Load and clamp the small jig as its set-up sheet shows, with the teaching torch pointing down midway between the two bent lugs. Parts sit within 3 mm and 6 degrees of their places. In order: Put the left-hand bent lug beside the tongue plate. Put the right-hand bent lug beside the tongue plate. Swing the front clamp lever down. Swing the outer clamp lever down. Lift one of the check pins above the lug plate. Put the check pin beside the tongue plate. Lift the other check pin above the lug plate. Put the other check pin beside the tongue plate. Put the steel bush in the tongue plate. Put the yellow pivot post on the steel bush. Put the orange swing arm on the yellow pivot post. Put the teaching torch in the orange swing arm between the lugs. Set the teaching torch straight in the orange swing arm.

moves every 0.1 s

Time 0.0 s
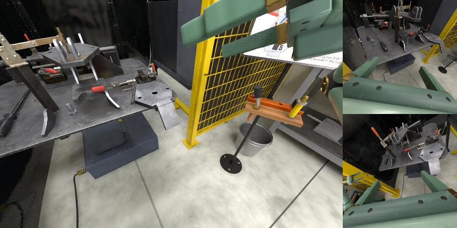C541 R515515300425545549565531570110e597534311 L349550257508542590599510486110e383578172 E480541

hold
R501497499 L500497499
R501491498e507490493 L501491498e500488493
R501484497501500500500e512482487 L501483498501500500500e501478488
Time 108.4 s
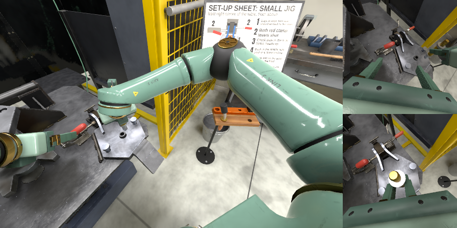C546 R446600339467581548582500557021e533535325 L414584305491571570599500512090e370537214 E476546

R471508505501490501500
R482513503501493501500
R492517501
R498516500
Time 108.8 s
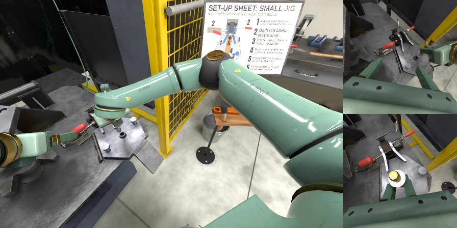C546 R439607340463581545577500564021e528541324 L414584305491571570599500512090e370537214 E476546

R500510500
R500503499
R500500499
hold
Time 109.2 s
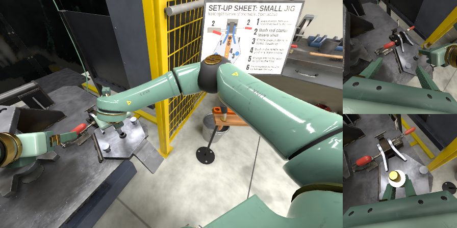C546 R439610340463581545577500564021e528543323 L414584305491571570599500512090e370537214 E476546

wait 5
R501498500
hold
hold
hold
R501499499500500501500
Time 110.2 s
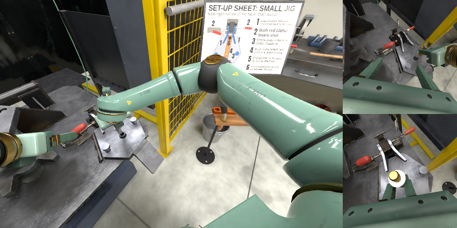C546 R439610340463581545577500564021e528543323 L414584305491571570599500512090e370537214 E476546

R503500500501500502500
R504502500501500502500
R504503500501500502500
R503503500
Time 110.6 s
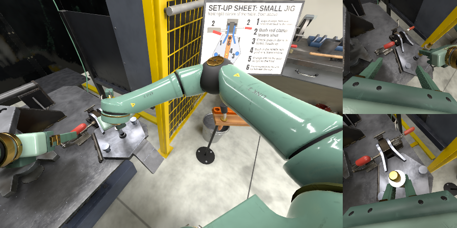C546 R440611341460579546577501564021e530545324 L414584305491571570599500512090e370537214 E476546

R502503499501500501500
R501503499501500501500
R501503499
R501503500
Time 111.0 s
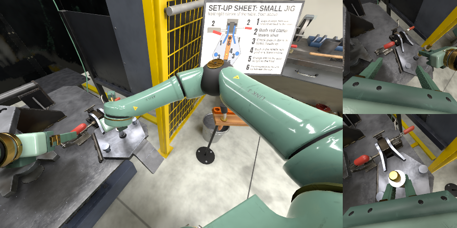C546 R441613341460579547577502564021e530546324 L414584305491571570599500512090e370537214 E476546

R501504500
R501504499
R501504499
R500504499
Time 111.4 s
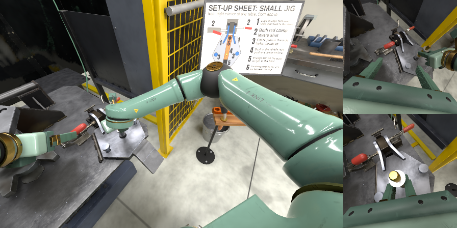C546 R441616341460579547577502564021e530548324 L414584305491571570599500512090e370537214 E476546

R500504499
R500503499
R501503499
R501503499
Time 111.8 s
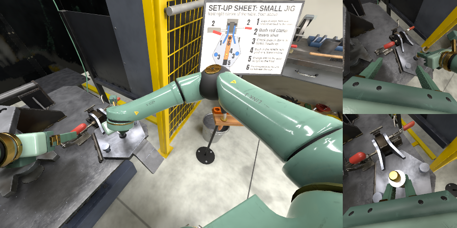C546 R441618341460579547577502564021e530550324 L414584305491571570599500512090e370537214 E476546

R500504499
R500504499
R501503499
R501503499
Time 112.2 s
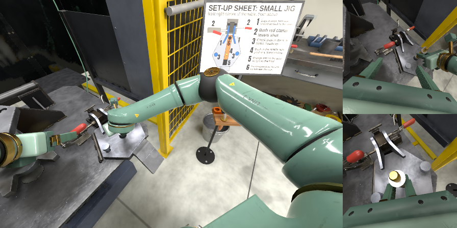C546 R441620341460579547577502564021e530551323 L414584305491571570599500512090e370537214 E476546

R501504499
R500503499
hold
hold
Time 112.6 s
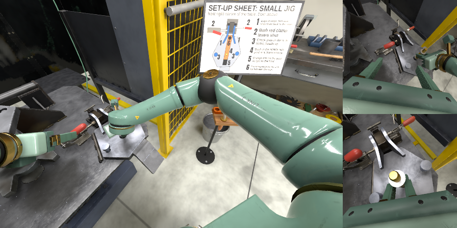C546 R441622341460579547577501563021e529553323 L414584305491571570599500512090e370537214 E476546

R500500500500500500534
hold
hold
R501499499
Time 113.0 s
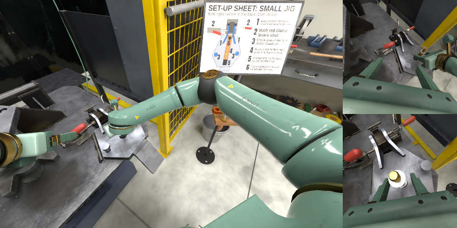C546 R441622341460579547577501563055e529553323 L414584305491571570599500512090e370537214 E476546

R502497498
R505489495
R508480491e507482505
R512472487e510476506
